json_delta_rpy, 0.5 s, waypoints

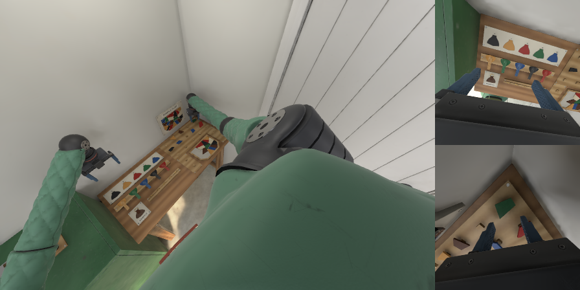R 803 -740 47, 0 1 -100, -49 -87 -1, 55. L 763 -36 262, 0 0 -100, 0 -100 0, 110. Base. Camera 109 -68 930, 34 -50 -80, -83 -56 1

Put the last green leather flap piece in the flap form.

{"right": {"position": {"x": 23.9, "y": -15.7, "z": -9.2}, "rotation": {"roll": -0.7, "pitch": 0.2, "yaw": 2.3}}, "left": {"position": {"x": -0.5, "y": 0.3, "z": 0.5}}, "base": {"forward": 0.1, "left": 0.0, "turn_left": 0.0}}
